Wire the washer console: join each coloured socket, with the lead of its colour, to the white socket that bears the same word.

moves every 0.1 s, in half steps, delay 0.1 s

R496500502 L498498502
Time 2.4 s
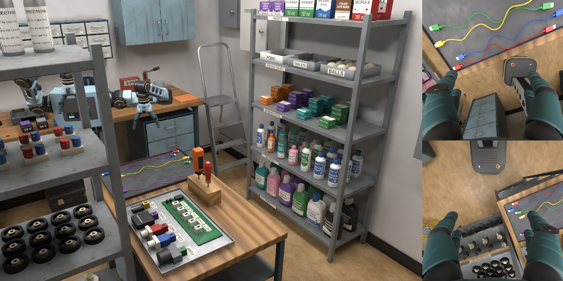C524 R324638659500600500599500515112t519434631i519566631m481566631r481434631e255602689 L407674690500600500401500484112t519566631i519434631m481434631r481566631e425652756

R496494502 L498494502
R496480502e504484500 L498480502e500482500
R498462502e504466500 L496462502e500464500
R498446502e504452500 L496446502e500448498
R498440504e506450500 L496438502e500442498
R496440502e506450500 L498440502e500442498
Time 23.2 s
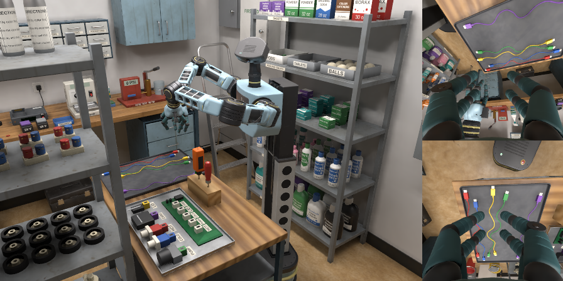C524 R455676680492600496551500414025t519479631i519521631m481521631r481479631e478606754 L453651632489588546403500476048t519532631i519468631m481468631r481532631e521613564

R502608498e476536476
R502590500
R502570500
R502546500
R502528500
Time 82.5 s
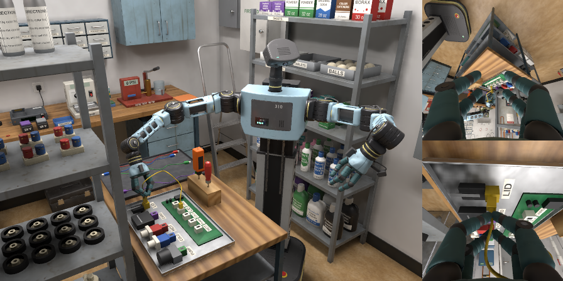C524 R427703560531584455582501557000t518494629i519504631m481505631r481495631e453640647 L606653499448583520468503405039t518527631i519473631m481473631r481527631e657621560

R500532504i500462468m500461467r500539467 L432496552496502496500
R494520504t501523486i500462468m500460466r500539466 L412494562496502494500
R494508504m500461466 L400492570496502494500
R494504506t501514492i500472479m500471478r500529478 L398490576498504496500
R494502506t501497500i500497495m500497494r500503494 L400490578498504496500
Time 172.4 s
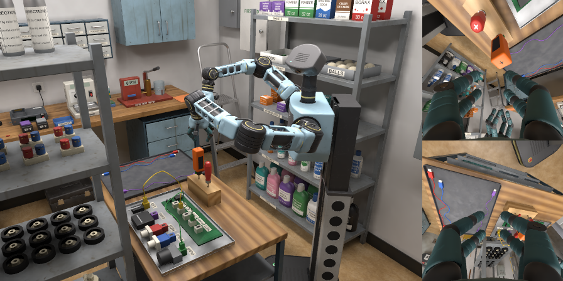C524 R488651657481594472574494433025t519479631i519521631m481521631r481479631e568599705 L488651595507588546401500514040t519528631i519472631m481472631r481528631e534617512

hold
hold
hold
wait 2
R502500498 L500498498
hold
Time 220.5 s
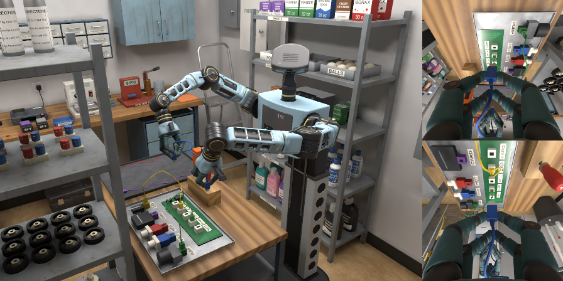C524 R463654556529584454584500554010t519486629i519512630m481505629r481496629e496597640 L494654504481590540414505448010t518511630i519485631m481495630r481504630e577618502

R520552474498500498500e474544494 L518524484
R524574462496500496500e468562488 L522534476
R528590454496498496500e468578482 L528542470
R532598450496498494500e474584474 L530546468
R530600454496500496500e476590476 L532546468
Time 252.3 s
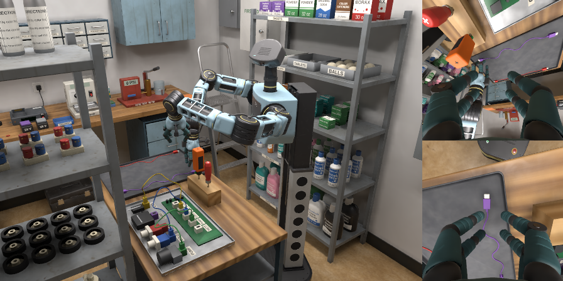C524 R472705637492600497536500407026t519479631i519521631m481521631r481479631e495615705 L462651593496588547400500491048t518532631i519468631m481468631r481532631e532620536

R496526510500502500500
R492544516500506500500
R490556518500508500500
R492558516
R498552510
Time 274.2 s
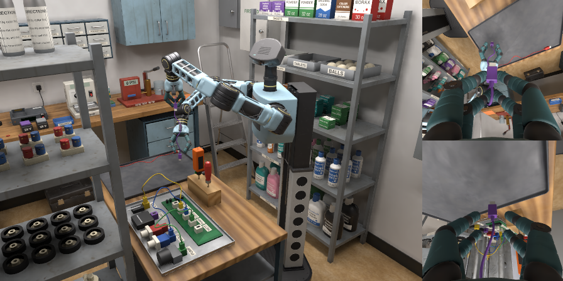C524 R457693649494578438600504496039t519472631i519528631m481528631r481472631e502633744 L456624635497594534400500491010t519512629i519486630m481496630r481505630e514600572

hold
R502504496502500500500t500503499i500494499m500494499r500506499
R502512492t500515496i500477493m500477493r500523493
R500518486502498498500t500506499i500491498m500491498r500509498e486500478 Le498502506
R500518482502498498500t500518494i500474489m500474489r500526489e484504474
R498512482t500495502i500509503m500509503r500491503e486502476
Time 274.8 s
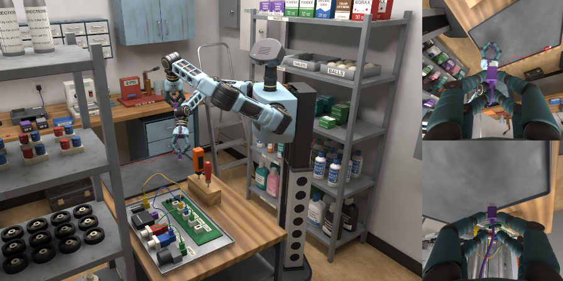C524 R457695647495579439600504496016t519482629i519514628m481514628r481486628e501633743 L456624635497594534400500491010t519512629i519486630m481496630r481505630e515600572

R502506484
R502500490t500490504
hold
Rm500503501
Rt500505500i500496500m500496500r500504500
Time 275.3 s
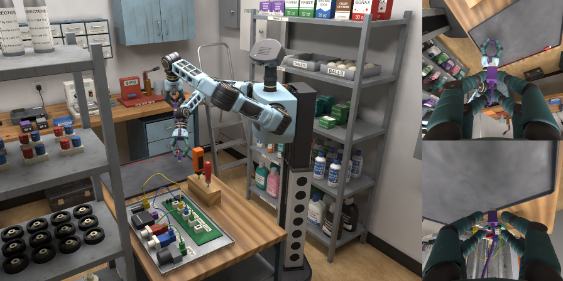C524 R456697645496579439600503497029t519477631i519522631m481522631r481478631e500633740 L456624635497594534400500491010t519512629i519486630m481496630r481505630e515600572

Ri500496500
Rt500505500i500496500m500495500
Rt500505500i500496500m500495500r500504500
Rt500505500i500496500m500496500r500504500
Rt500505500i500496500m500495500r500504500
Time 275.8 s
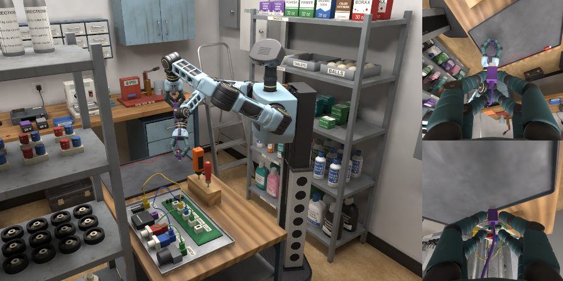C524 R456697645496579439600503497017t519484631i519518631m481517631r481482631e500633740 L456624635497594534400500491010t519512629i519486630m481496630r481505630e515600572

Rt500505500i500496500m500495500r500504500
Rt500499500i500501500r500504500
Rm500495500r500504500
Rt500499499m500495500r500504500
Rr500504501
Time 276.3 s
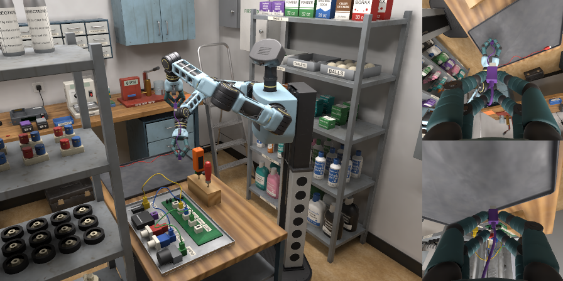C524 R456697645496579439600503497016t519485631i519517631m481511631r481488631e500633740 L456624635497594534400500491010t519512629i519486630m481496630r481505630e515600572

Rm500495500r500504500
Rm500496500r500504500
Rm500498500
Rt500513495i500480492m500482490r500519490
Rt500504500i500495500m500498500r500504500
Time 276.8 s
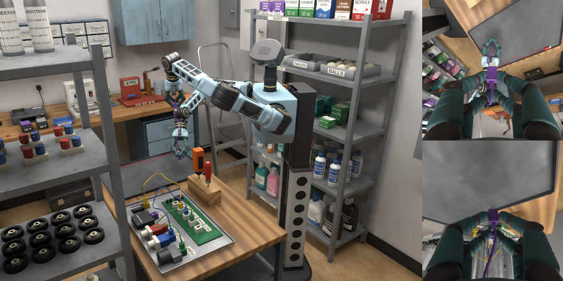C524 R456697645496579439600503497015t519486631i519517631m481506631r481492631e500633740 L456624635497594534400500491010t519512629i519486630m481496630r481505630e515600572

Rt500502499i500495498m500493497r500507497
Rt500510495i500484491m500475485r500525485
Rt500501502i500500502m500498500r500503500
hold
Rt500499503i500503504r500502500
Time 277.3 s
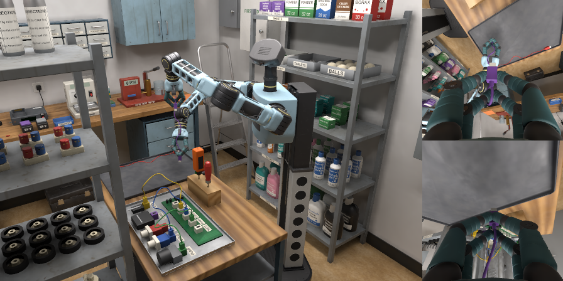C524 R456697645496579439600503497000t519493630i519507629m481506631r481493632e500633740 L456624635497594534400500491010t519512629i519486630m481496630r481505630e515600572

Rt500503500i500498501
R502498500t500504500i500496501
R502490506502498500500t500505498i500494497m500491496r500509496
R500476516t500517490i500475484m500472482r500528482 L504500498
R498454530502494500500t500526482i500463471m500461469r500539469 L500506494
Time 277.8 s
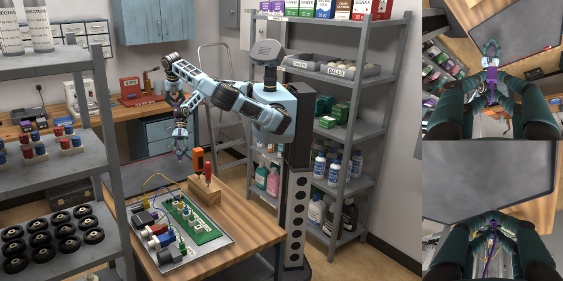C524 R456696645496580440600503497000t519495631i519507631m481506632r481494632e500633740 L456624635497594534400500491010t519512629i519486630m481496630r481505630e515600572

R494436542502492498500t500531475i500457459m500455455r500545455 L494516486504498500500
R482422550504490498500t500530477m500455456r500545456 L486530474508498500500
R470416552504488498500m500455455 L478542462512498500500
R454412552506486498500 L472552454512498500500
R442410550506486498500 L470558450514498500500
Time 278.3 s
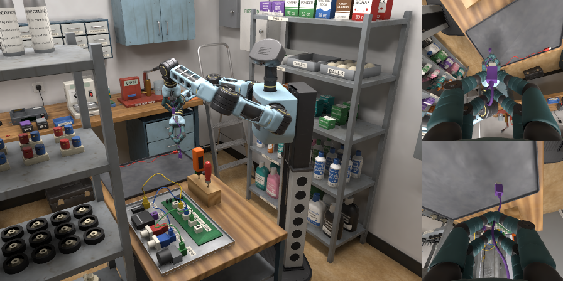C524 R452681656501581441600502504000t519497629i519506630m481504631r481496631e503629744 L453630631497592539400501490010t519512629i519486630m481496630r481505630e514603568

R436410548504486498500 L470560448514498500500
R434410548504488498500 L470560448514496500500
R436414546504488500500 L470560448514496500500
R442420544504488500500 L470560450514496500500
R456436534504490500500 L470558452514498502500
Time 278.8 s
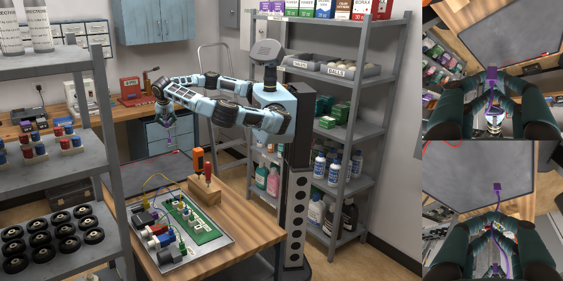C524 R437662667508583445599500514000t519497629i519506630m481504631r481496631e500624738 L446644619496587549401502488010t519512629i519486630m481496630r481505630e514613559

R470456524 L472552456514498502500
R484476512 L480542464510498500500
L488528476506498500500
R502496502 L496514488504498500500
hold
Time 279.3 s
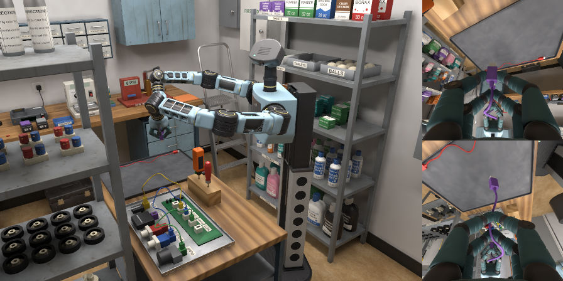C524 R431654671510584446598500518000t519497629i519506630m481504631r481496631e497620729 L440654611495583556401503487010t519512629i519486630m481496630r481505630e514620555

hold
hold
hold
hold
L504498502
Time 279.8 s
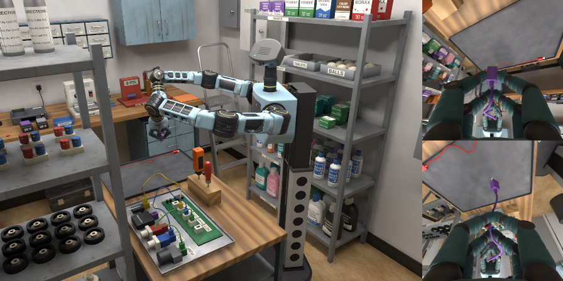C524 R431654671510584446598500517000t519497629i519506630m481504631r481496631e497620729 L440654611495582556401503486010t519512629i519486630m481496630r481505630e514621554

R504500502
hold
L502498502
hold
hold
hold
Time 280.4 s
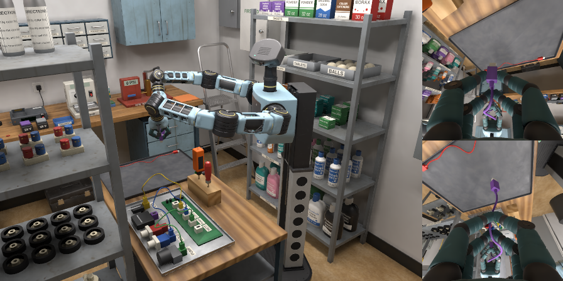C524 R431654671510584446598500517000t519497629i519506630m481504631r481496631e497620729 L440654611495582556401503487010t519512629i519486630m481496630r481505630e514621555

R512508500498500500500t500525482i500461466m500459463r500541463 L506488504498500500500
R524520500494502500500t500505494i500482487m500481485r500519485 L510474508494500500500
R540540502488504498500t500480501i500514500m500514499r500486499 L514454516490502502500
R554554504484506498500t500472502i500526501m500527500r500473500 L518436524486504502500
R566568506480506498500 L522422530482504500500
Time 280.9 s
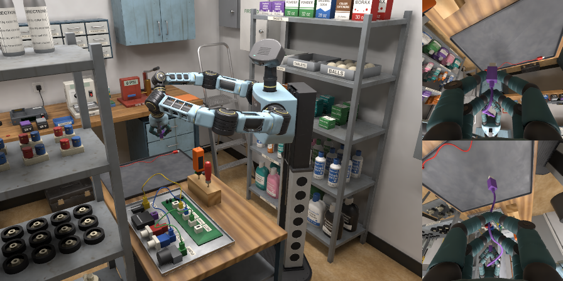C524 R434658671509582443599500516000t519493628i519505628m481506630r481494630e499623735 L441650612495584554401503487010t519512629i519486630m481496630r481505630e514619556

R570572506478506498500m500519501r500481501 L524418532482504500500
R570574504478506496500e546542568 L528422538482504500500
R566568502480508496500e542538556 L532430542484504500500
R554556500484506496500e534528542 L538442552486502500500
R538538500488504498500i500501500 L546454560488502500500
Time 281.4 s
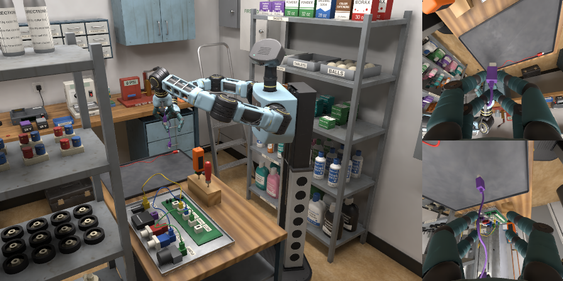C524 R448673671507572431599500511046t519469631i519531631m481531631r481469631e508632752 L445633620496591542401501490010t519512629i519486630m481496630r481505630e513608565

R522520498 L548464564490502500500
R510508498 L548470560492502500500
L538478546494502500500
L528484532e504482520
L516492516498500500500
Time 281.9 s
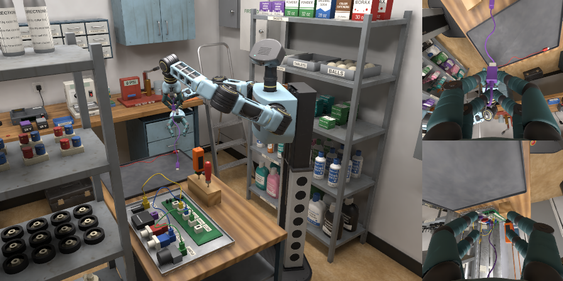C524 R453679671507568427600500509047t519468631i519532631m481532631r481468631e512634756 L455625633497594535400500491010t519512629i519486630m481496630r481505630e514601571

hold
hold
hold
hold
hold
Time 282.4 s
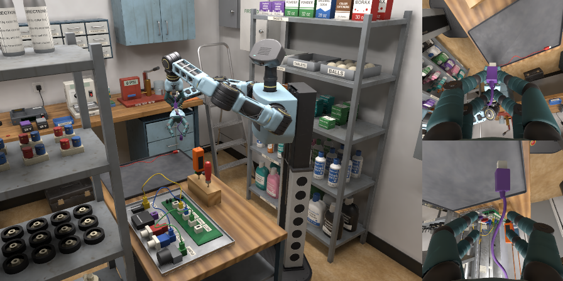C524 R453679671507568427600500509047t519468631i519532631m481532631r481468631e512635756 L456624636497594534400500491010t519512629i519486630m481496630r481505630e515600573

hold
R502498498 L504498496
hold
hold
hold
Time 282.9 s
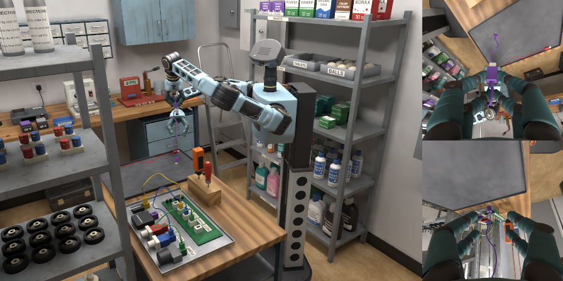C524 R453679671507568427600500509047t519468631i519532631m481532631r481468631e512635756 L456624635497594534400500491010t519512629i519486630m481496630r481505630e515600572

L502500498
hold
hold
hold
R504492492
